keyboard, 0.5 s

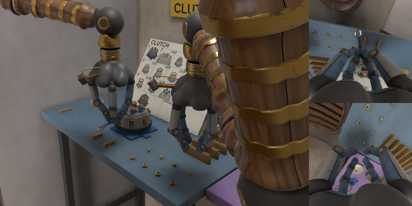R 106 374 685, 0 100 -1, 86 0 51, 29, tips 0 -25 179, 25 0 179, 0 24 178, -25 0 179. L -123 381 856, 0 100 -1, -99 0 -15, 1, tips 0 9 181, 11 -2 181, 0 -12 180, -12 1 181. Base. Camera 1307, 0 36 93, 100 -1 0

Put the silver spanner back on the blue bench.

R> x1 L> a26 f19 w22 q40 x1
